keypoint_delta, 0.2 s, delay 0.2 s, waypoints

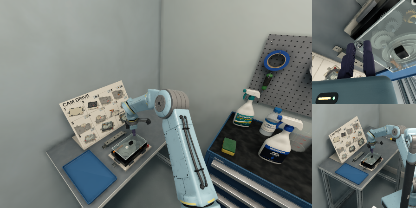R -134 609 633, 0 100 0, 31 0 -95, 17. Base. Camera 681, 0 53 85, 100 0 0

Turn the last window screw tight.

R505501504477500480522500520 B500500500
